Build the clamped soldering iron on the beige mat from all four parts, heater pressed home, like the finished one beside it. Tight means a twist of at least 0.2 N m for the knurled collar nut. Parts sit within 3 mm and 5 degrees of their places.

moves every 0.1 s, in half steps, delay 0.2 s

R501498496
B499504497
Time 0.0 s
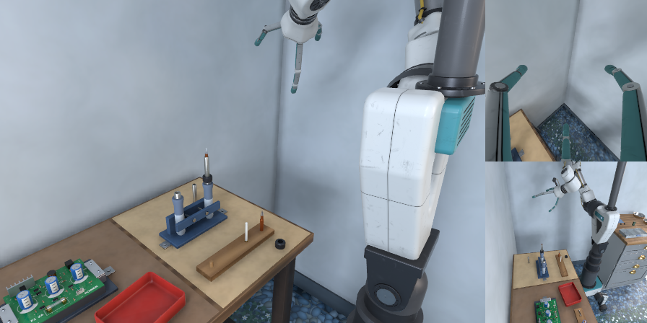C525 R530534488500557582591534476175t500404700i583548700m417548700e600465475

B497515489
B494530478
B491545467
B489555459
B488561455
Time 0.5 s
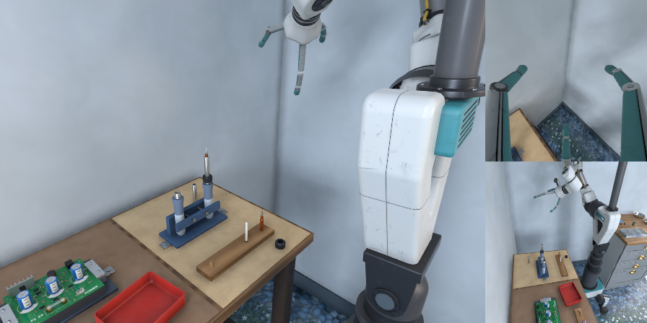C525 R533534482505557582590534471175t500404700i583548700m417548700e599464463

B488561454
B488557456
B490549462
B492538470
B495524481
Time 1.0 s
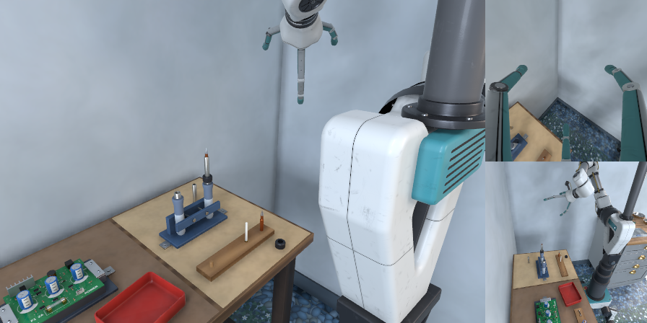C525 R533533457518556581584534458175t500404700i583548700m417548700e599465431

hold
hold
hold
hold
hold
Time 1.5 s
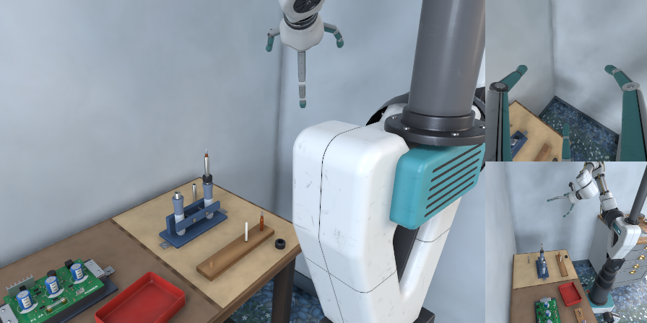C525 R536534455520557580583534455175t500404700i583548700m417548700e601466426

hold
hold
hold
hold
hold
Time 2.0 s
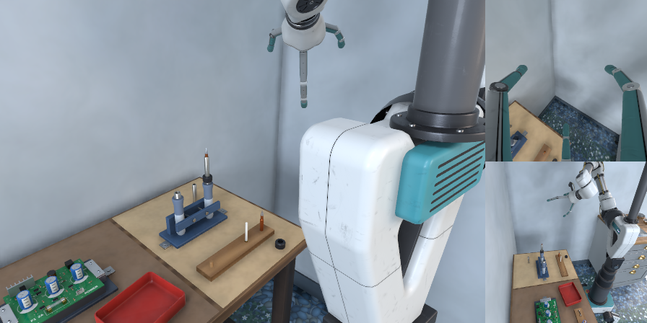C525 R535534454520557580583534455175t500404700i583548700m417548700e599465425

hold
hold
R502496498
R508494501502504502500
R515492507501506504500e525504498
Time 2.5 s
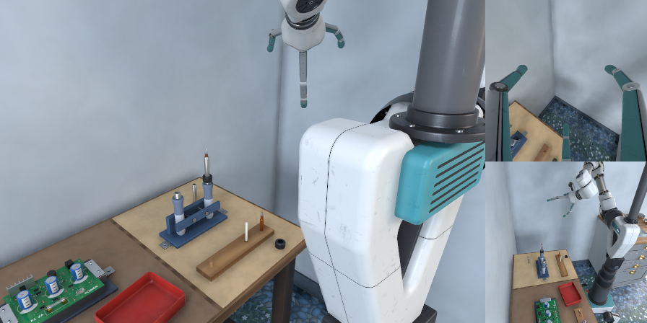C525 R535534454520557580583534455175t500404700i583548700m417548700e600465425

R525490510501510508500e535506494
R532488513500512510500e548508492
R542486517500514512500e557512489
R549484522500518514500e565514488
R555486525499520516500e571518485
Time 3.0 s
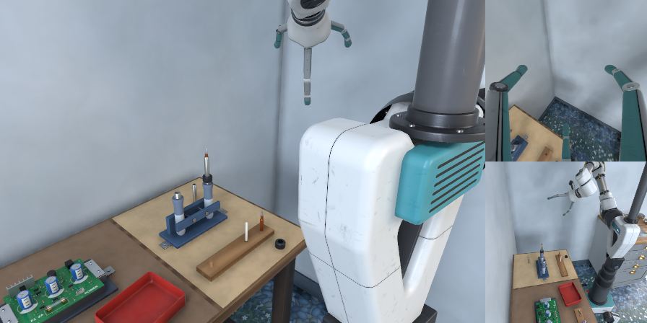C525 R540532457522558579578538450175t500404700i583548700m417548700e606466423

R561488524499522520500e578524484
R567490525498522522500e584530481
R571492526498524524500e590538480
R575498524496524526500e594546481
R575504524493526529500e596556481
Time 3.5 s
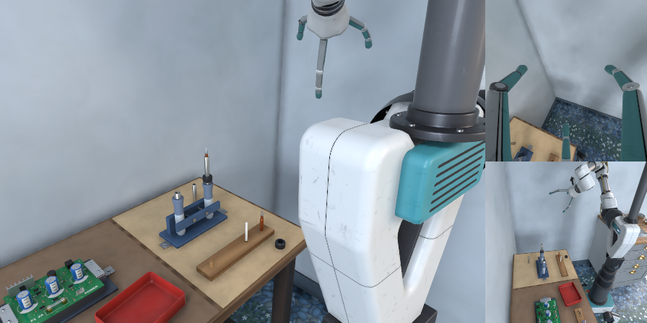C525 R554530462526562574563548439175t500404700i583548700m417548700e622470419

R573512522493526531500e598564484
R570520519491524533500e596574485
R564528517490522535500e593584489
R556534515488520537500e588594492
R546542514486518538500e581604499
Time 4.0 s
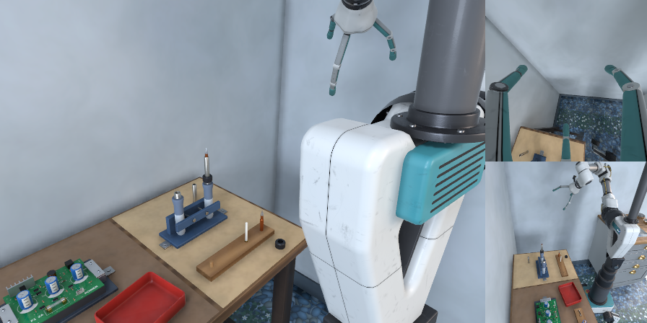C525 R569534467523571566540555427175t500404700i583548700m417548700e640482415

R531550511483516540500e572614508
R515556508483512540500e561620514
R499560504481508540500e549626522
R482560501481504540500e536630530
R462558498479500539500e520628540
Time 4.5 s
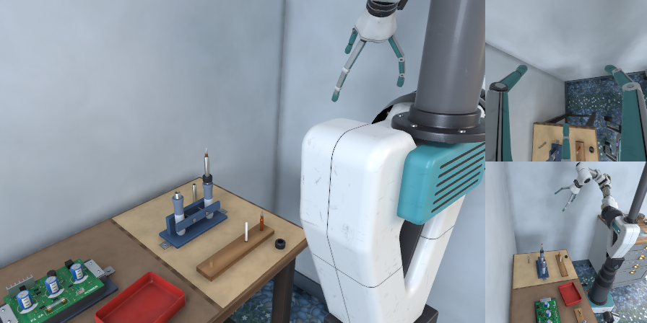C525 R574545469507582556515555418175t500404700i583548700m417548700e654503415

R442556495480496537500e504626549
R424550492480492535500e486622559
R407544485482488534500e471614566
R394534479483484532500e459598566
R381526473485480528500e449578567
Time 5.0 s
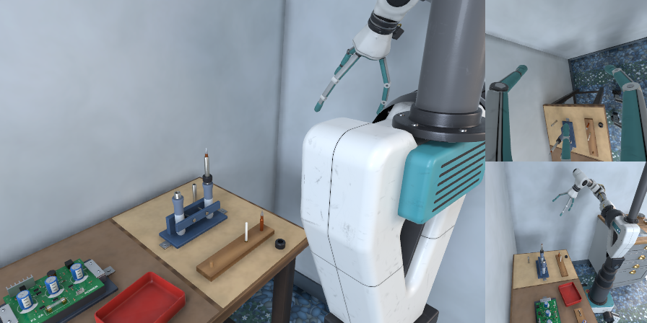C525 R562558468483588544504545411175t500404700i583548700m417548700e655529425

R374516463486478524500e443554564
R369508456489474520500e433536562
R371500449491472517500e428518559
R372494443493472515500e424508557
R378490438496472512500e418498554
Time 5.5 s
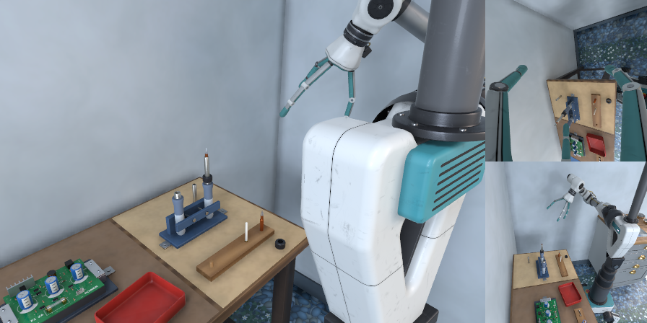C525 R536562461462587531511538408175t500404700i583548700m417548700e640543442

R383486432499472508500e417486551
R392486430501472504500e413478547
R400484429504472501500e416466541
R408484428506474499500e419460535
R418486430509474497500e427450527
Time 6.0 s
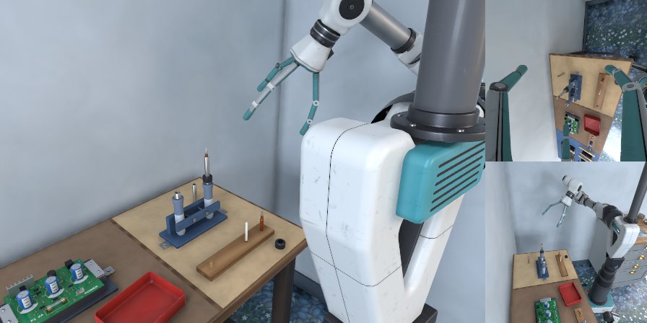C525 R512560448453585522527538412175t500404700i583548700m417548700e620540454

R428488432509478495500e430444521
R437490437511480494500e437444516
R447492441511482492500e440440510
R454494448513484492500e442442505
R461496453513486492500
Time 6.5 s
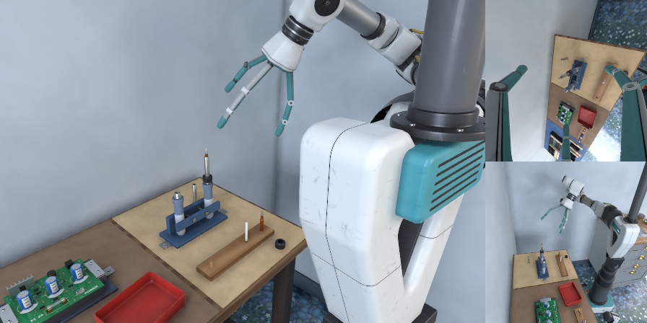C525 R497558435453586520542542420175t500404700i583548700m417548700e603528460

R466496458513488492500
R474498463511490492500e464448494
R479500470511492494500e477446490
R484498475509494493500e487448490
R487498480509494495500e489464492
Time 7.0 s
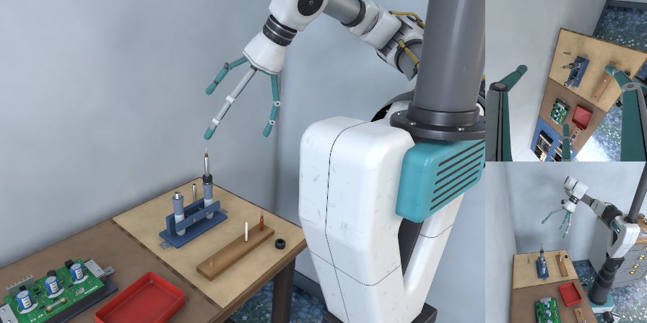C525 R490558428456587524551546427175t500404700i583548700m417548700e591516460

R488500484507496495500e487474494
R492500489e493484495
R495498491504498499500e496494497
Re506498499
R499498496
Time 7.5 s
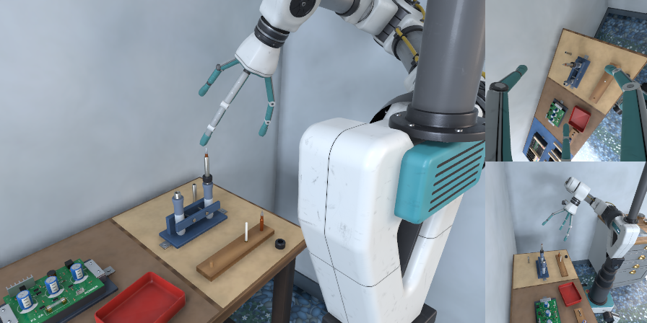C525 R488559426458587527554548431175t500404700i583548700m417548700e588510458

R499498496500500500500
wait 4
R499498494
R499496494
hold
hold
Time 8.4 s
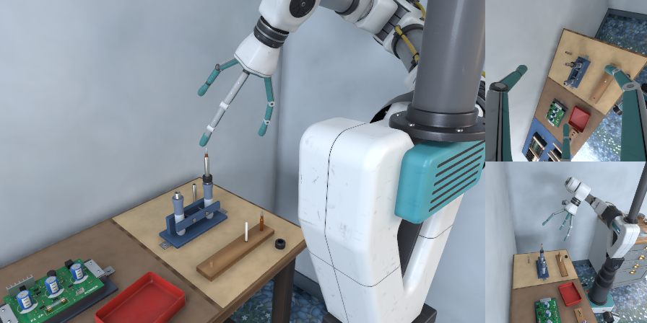C525 R488558425458587527555548431175t500404700i583548700m417548700e587509458

R499498496
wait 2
R501500496t500505500i495497500m505497500
R501504496500500498500t500511500i491495500m509495500
R503510494499500496500t500512500i490494500m510494500
R503516494497500495500t500511500i491495500m509495500
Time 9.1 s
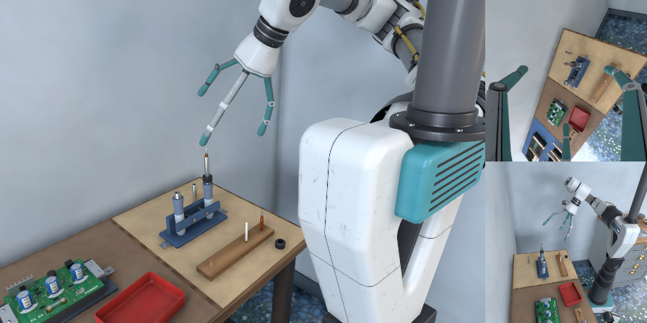C525 R488559425458587527555548431166t500410700i578545700m422545700e587509458

R505524493495502493500t500511500i490495500m510495500
R507530493495502493500t500511500i491495500m509495500
R510538491493502491500t500511500i491494500m509494500
R511546492494502489500t500511500i491494500m509494500
R512552490492502487500t500511500i490494500m510494500
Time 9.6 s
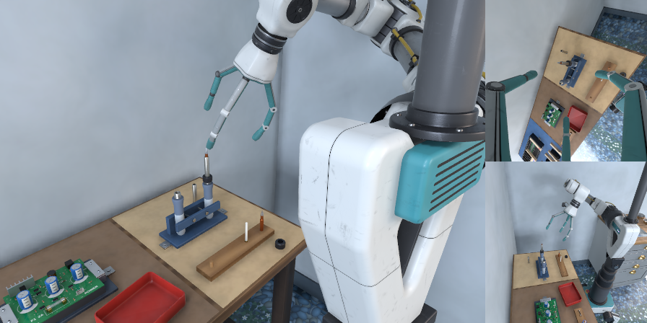C525 R489564424462589525556543430130t500429700i562536700m438536700e586511459

R512554490492502487500t500511500i490495500m510495500
R512556490490504486500t500511500i490495500m510495500
R514558490490504484500t500511500i490494500m510494500
R514558490490504484500t500512500i490494500m510494500
R514558490490502484500t500511500i490494500m510494500e497524506
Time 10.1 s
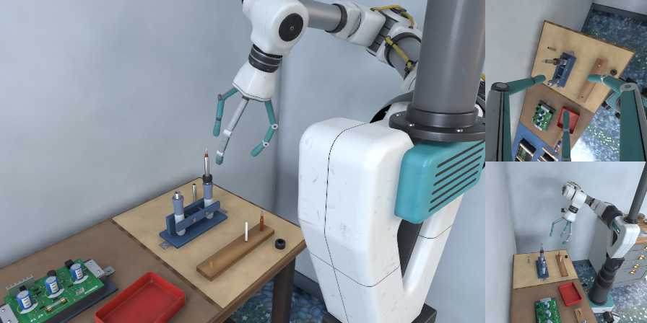C525 R492576422471594519558533426093t500448700i546527700m454527700e583517460

R512558490490502486500t500504499i494497499m506497499
R512558490490502486500t500516497i479488496m521488496
R512558490490502486500t500502500i498499500m502499500
R512558490492504487500t500511499i487492498m513492498
R513560492492504487500t500494502i508505502m492505502
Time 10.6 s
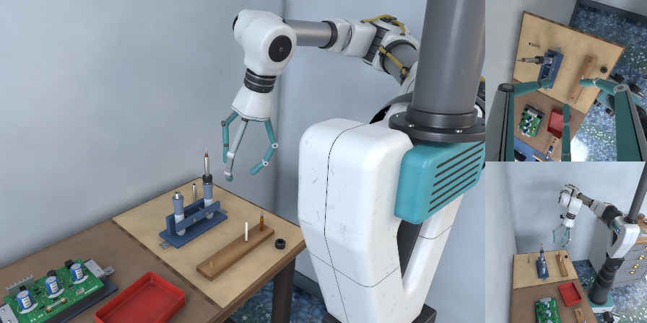C525 R496588420481597513560522423051t500466698i527516698m473516698e581522462

R511558492492504487500t500495501
R511558492490502486500
R510554491490502486500
R510552491492502487500
R507548493492502489500
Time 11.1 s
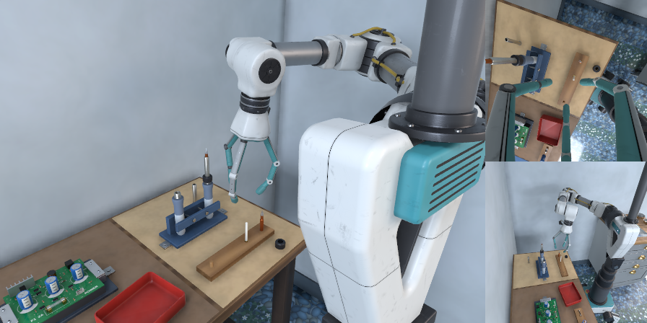C525 R499601419491599506560510420067t500460700i534520700m466520700e579529463

R507542493494502489500
R505538495493502491500
R505532497495502493500
R503528496497500493500
R501522496e498508500
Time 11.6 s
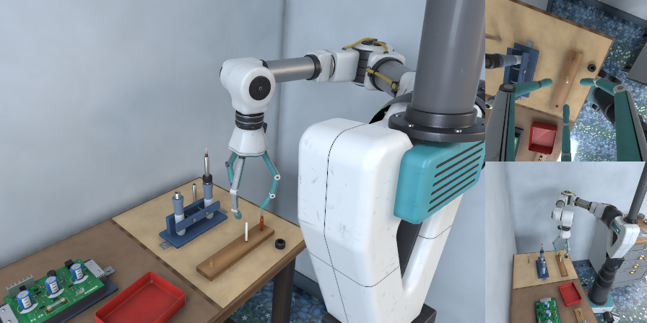C525 R501610418499600501559502419067t500460700i535520700m465520700e577534463

R498518498
R498514498
hold
hold
R499500496
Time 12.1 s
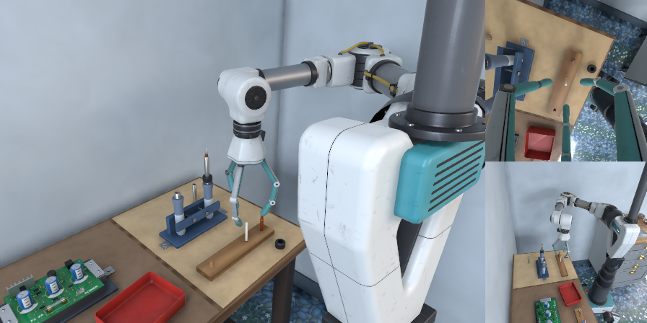C525 R501614418500600500559500419067t500460700i535520700m465520700e576536463

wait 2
R500508498t500506500i495497500m505497500
R502518498t500512500i490494500m510494500
R502536498498502500500t500512500i490494500m510494500
R502548498t500513500i489494500m511494500
R502556498t500504499i495497499m505497499
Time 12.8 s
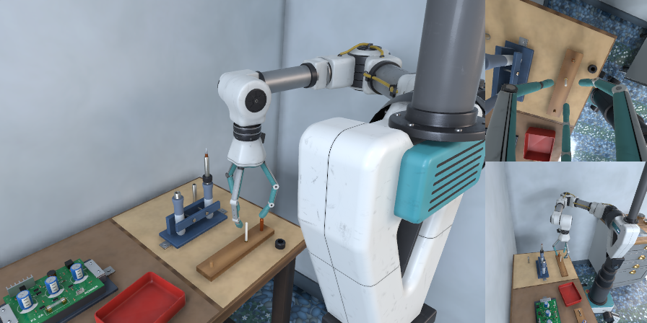C525 R501616418500600500559500419051t500469700i528516700m472516700e576537463

R500554498t500516495i481489493m519489493
R500548498t500503500i497498500m503498500
R500538498t500508499i491494498m509494498
R500528498t500518494i479488491m521488491
R498518498t500497501i504502502m496502502
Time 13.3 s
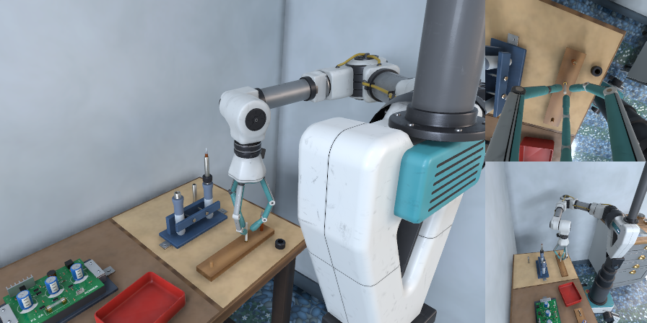C525 R501627418501600499558499419019t500483698i513508697m487508697e576543463

R498510498t500489504i512507505m488507505
Rt500488504i515508506m485509506
Rt500496501i505503501m495503501
R501498496t500501500
Ri499499499
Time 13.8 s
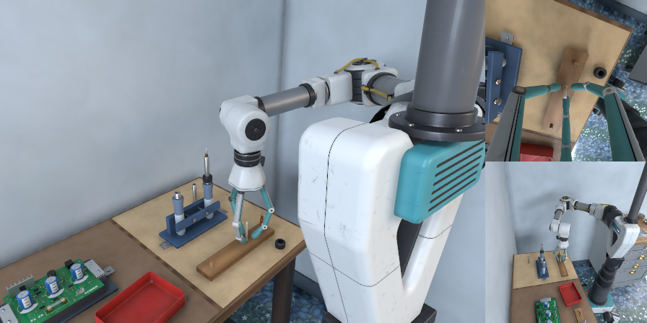C525 R501631418501600499558499419030t500479700i518511700m482511700e576545463

Ri499499500m501499500
hold
hold
hold
Rt500502500i498499500m501499500
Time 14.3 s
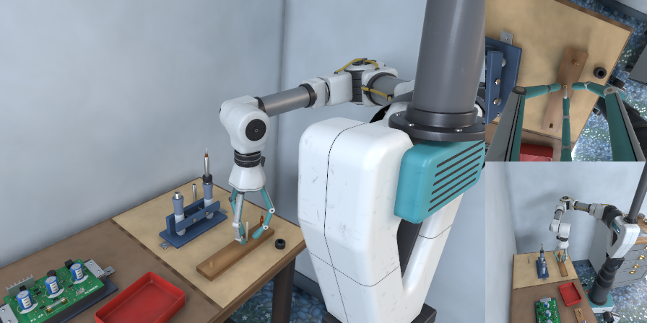C525 R501631418500600499558499419027t500480700i517510700m483510700e576545463

Rt500506500i495497500m504497500
hold
Rt500506500i495497500m504498500
Rt500506500i495497500m505498500
Rt500506500i495497500
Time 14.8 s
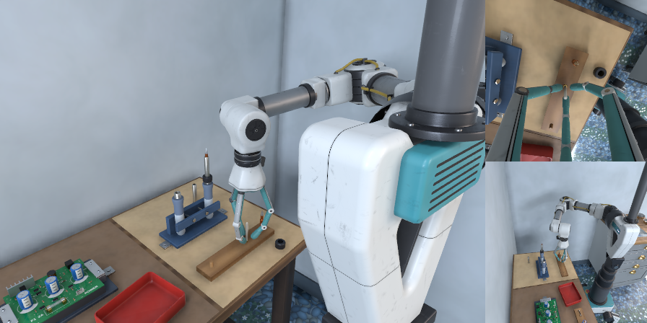C525 R501631418500600499558499419016t500486700i513507700m487507699e576545463

Rt500506500i495497500m504498500
Rt500501500i499500500m504497500
Rm504497500
Rt500500499m504497500
Rt500504499i497498499m501499500
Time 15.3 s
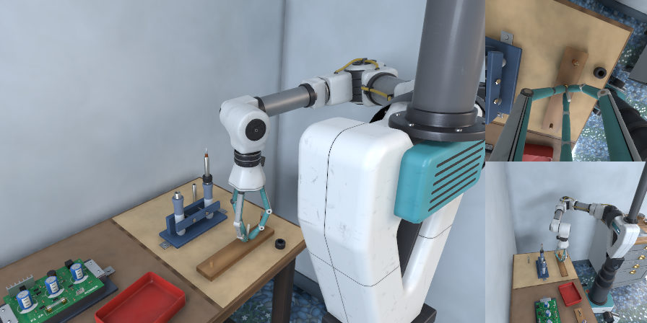C525 R501631418500600499558499419005t500491700i508505700m493504700e576545463

Rt500508497i492495496m506497497
Ri491494496
R500488498m506497497
R498472498
R486448500e498470502
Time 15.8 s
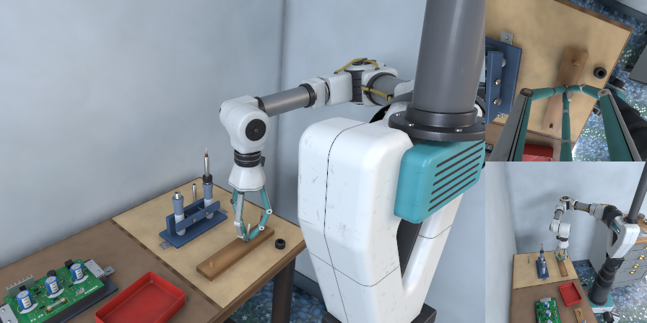C525 R501631418500600499558499419001t500493699i508505699m496502699e576545463

R467428503
R442414507
R421408511
R406410515
R400412516502500500500
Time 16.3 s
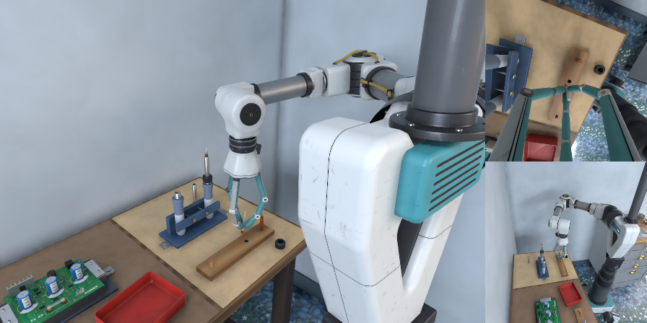C525 R496619419500600500558499419001t500493699i507505699m496502699e570537463

R396416518
R394418517502500502500
R394424515
R398432516
R411452514
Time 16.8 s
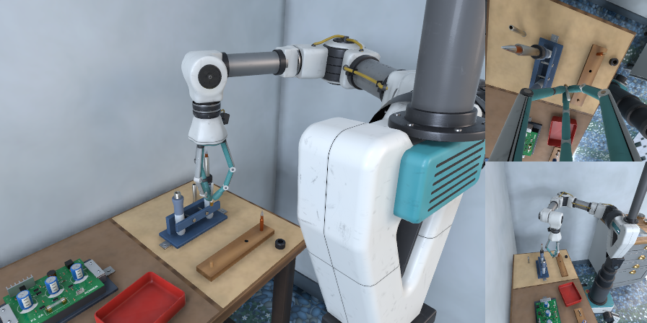C525 R475602423500600500558500419001t500493699i507505699m496502699e554530459

R425474512
R448496506
R473510502
R490512498
hold
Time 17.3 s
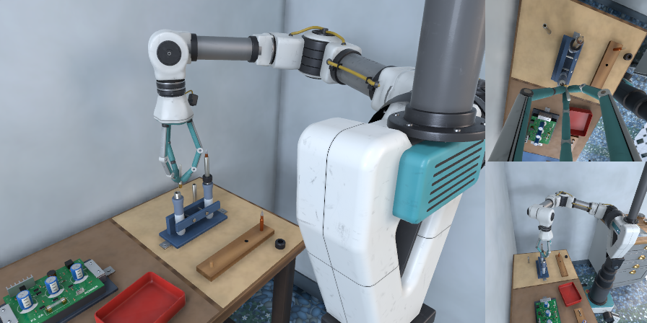C525 R459595427500600500559500419001t500493699i507505699m496502699e543527455

R500502498
hold
hold
hold
hold
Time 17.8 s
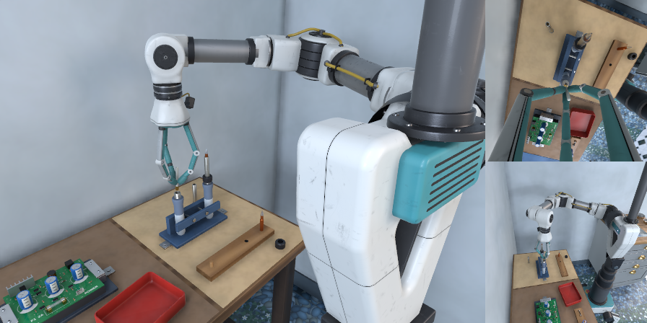C525 R459596427500600500559500419001t500493699i507505699m496502699e543528455

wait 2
R498498498498500498500
R494500499492500489500
R492504501488500484500
R492508501
R494512499
R500512498m507498498
R500512498
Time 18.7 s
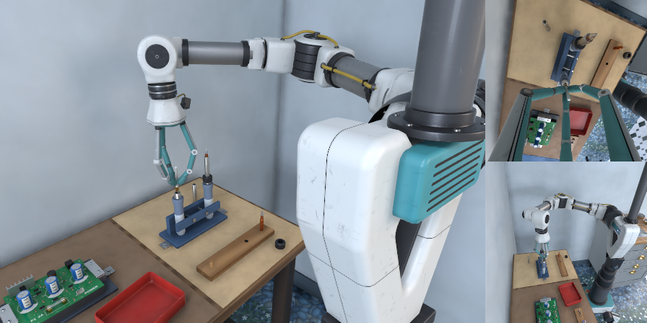C525 R458597427506600495558492419001t500493699i507505699m496502699e539530454

R500512498
R498512498
R501512496
R500510498
hold
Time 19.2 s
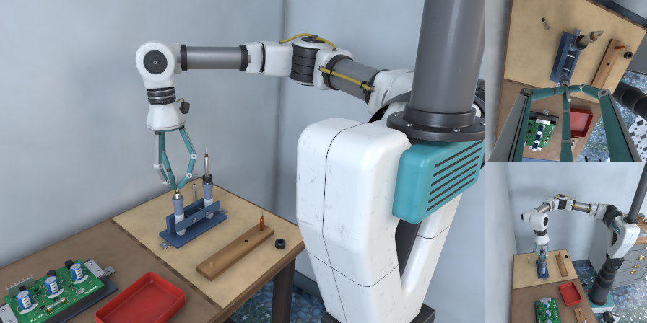C525 R458600427507600494558492419001t500493699i508505699m496503699e539531454

Ri491493496m507496496
R499498496t500507498i490492496m508495496
Rm508496496
Ri490493496
hold
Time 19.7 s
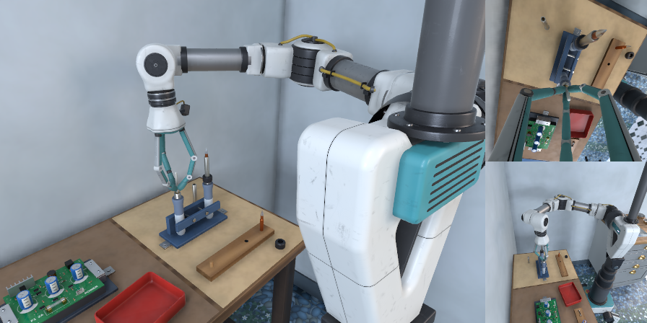C525 R458601427507600495558492419001t500493699i507505699m496502698e539531454

hold
hold
R498500498t500509497i487491495m510495496
R498504498t500510497
R498510498i487491494
R501514496t500510496i486490493m511494495
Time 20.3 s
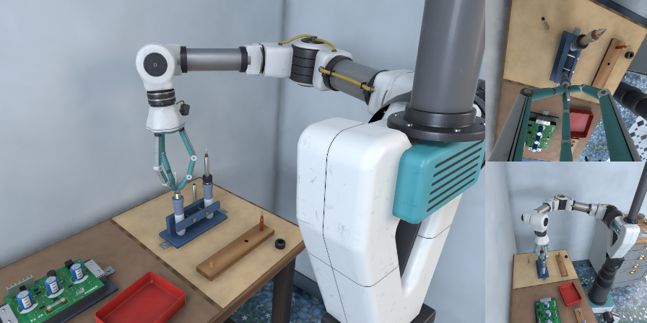C525 R458601427507600495558492419000t500493699i507505699m497502698e539531454

R501518496i486488493
R500520498i487488494
R502518500500500498500t500510496i490491495m509495496
R502516500
R504520501t500498501i504498501m497502502
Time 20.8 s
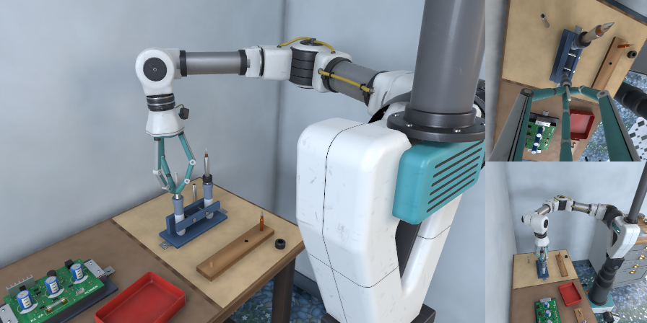C525 R457603426506600494558492419000t500495698i502506698m498501697e538533454

R504524501t500501502i501495502m501500502
R504528501m502499501
R504534501i500495501
R498500500500500500500t500500501i500495499m506497498
Rt500504498i494491497m511494495
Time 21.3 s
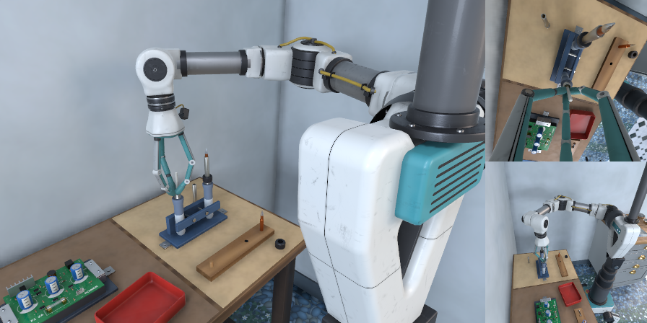C525 R457603427506600495558492419000t500496699i503507699m493504700e538533454

Rt500508497i489488495m516491493
Ri488488494m517490492
Rt500508497m516491493
Ri490489495
R500498498
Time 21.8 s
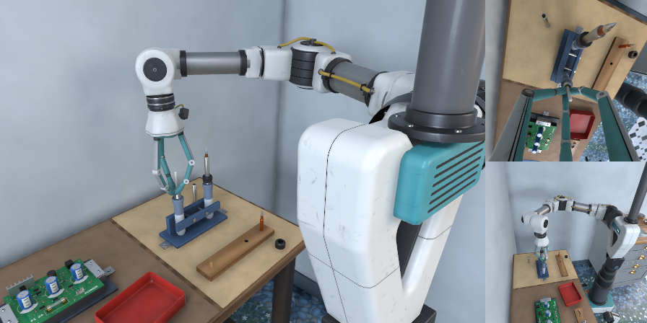C525 R457603427506600495558492419000t500497698i502506699m494502700e538533454

R500494498i489489494
R500490498
R500488498
hold
Rt500507498i492492496m515493494
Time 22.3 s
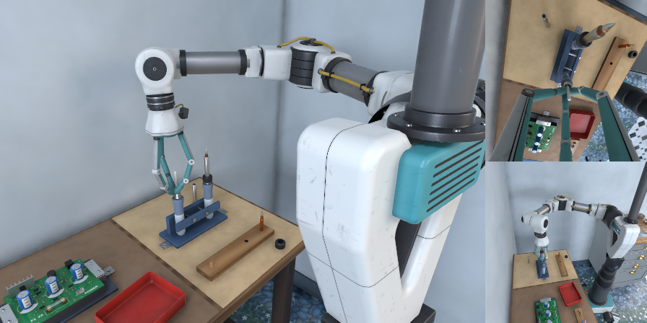C525 R457602427506600495558492419000t500497698i501504698m494502700e538532454

R500496500t500508497i490491495m516493493
Rm517492493
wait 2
Rt500507497i491491495m515493493
Rt500499499i499496498m507498496
Rt500488501i510502500m495505499
Rt500484502i515505501m490508500
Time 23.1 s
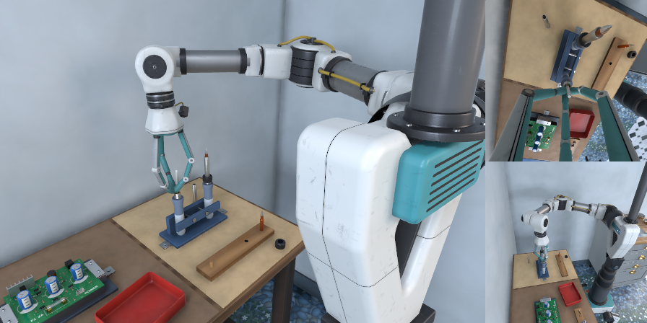C525 R457602427506600494558492419000t500496698i502504698m493502700e538532454

R502496498502500502500i516505502m490508501
R506496499504500503500i514504502
R509496497507500507500i504502500m498501500
R511494496509500508500i499500500
R509496495507500507500
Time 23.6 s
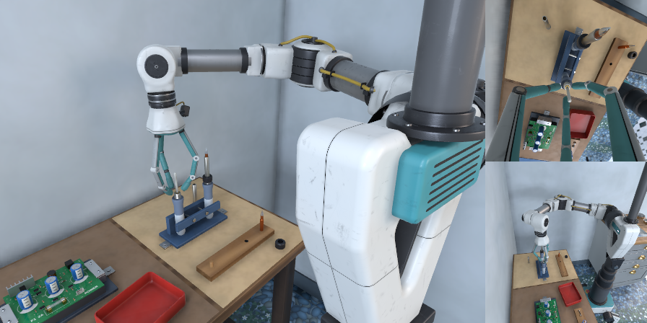C525 R457602427504600496558494419028t500480700i520511700m483510700e540531454

R507496497505500507500
hold
hold
hold
hold
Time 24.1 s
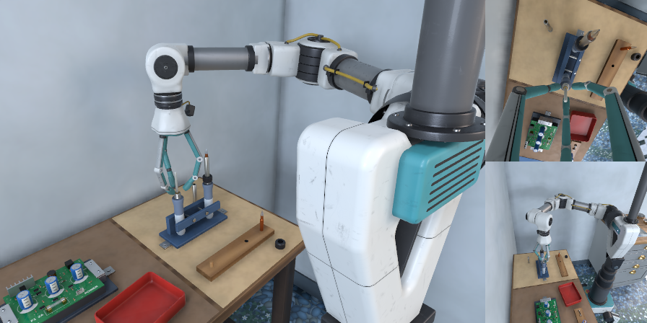C525 R459601427500600500559500419027t500480700i517510700m483510700e543531456

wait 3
R500498498
hold
hold
Rt500506500i495497500m504497500
hold
Rt500506500i495497500m504497500
Rt500506500i495497500m505498500
Rt500506500i495497500m505498500
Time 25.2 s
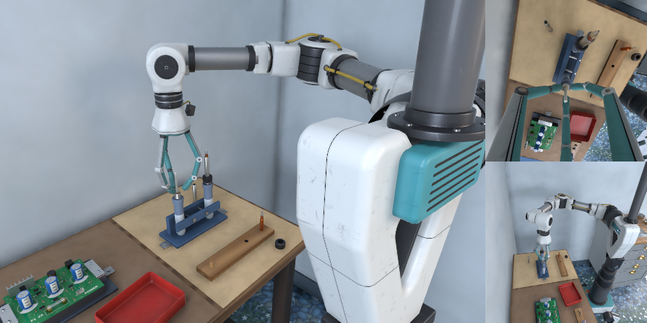C525 R459601427500600500559500419017t500486700i513508700m487507700e543531456

Rt500506500i495497500m505498500
Rt500506500i495497500m504497500
Rt500501499i495497500m504497500
Rt500504499i497498499m503498499
Rt500508496i492496496m508496496
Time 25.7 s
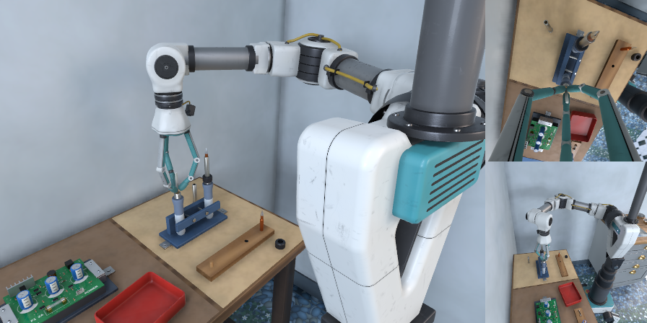C525 R459601428500600500559500419003t500493701i507504700m492505700e543531456

Rt500512496i489494495m511494495
hold
Rt500510496i490494495
R501498496t500509497
Rt500510497i489493495m512493495
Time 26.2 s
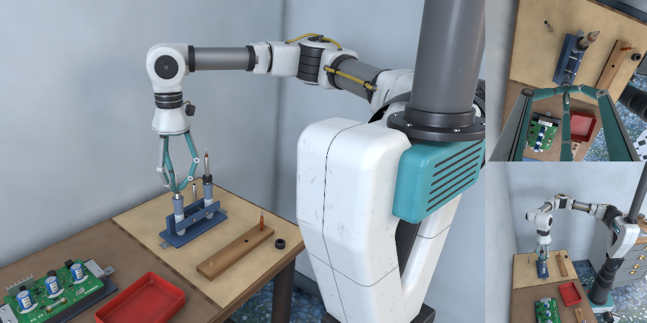C525 R459601428500600500559500419001t500494700i506503700m493504700e543531456

R501502496t500510496
R501508496t500511496i488493495
R501512496i488494495
R501516496
R501518496
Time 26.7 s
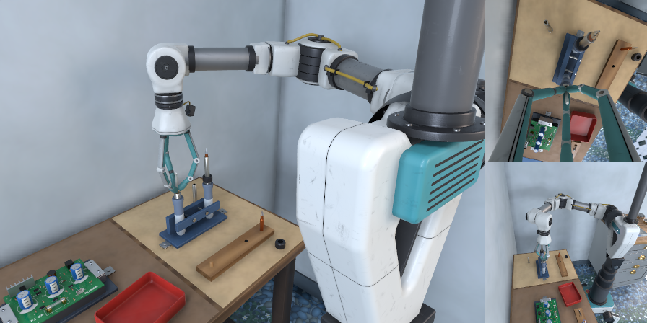C525 R459602428500600500558500419001t500494700i506503699m493504699e543531456

R501522496
R500526498
R501528496
R501528496
R501532496500500498500
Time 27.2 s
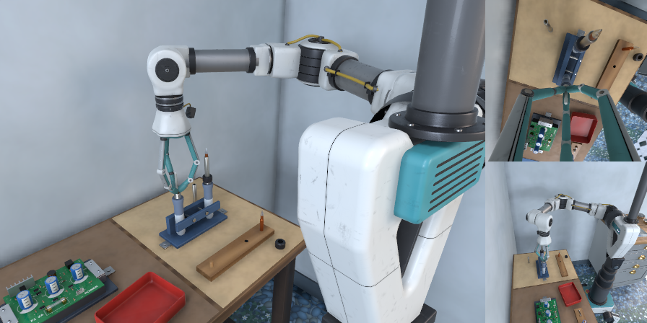C525 R459603428500600500558500419001t500494699i506503699m493504699e543532456

R498500498500500500500
R499500496500500498500
hold
R501502496
hold
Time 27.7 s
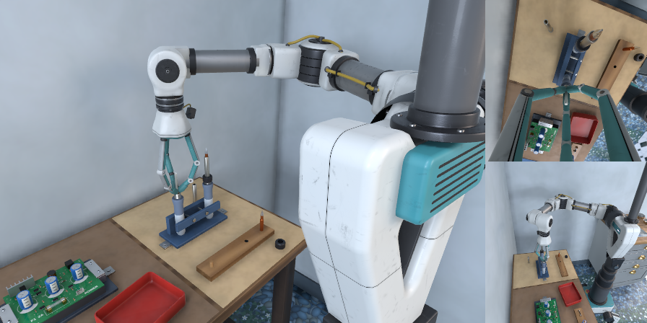C525 R458603428500600500558500419001t500495699i506503699m493505699e542532456

R501502496
hold
R501498494
R501494494
R501492494
R501490494
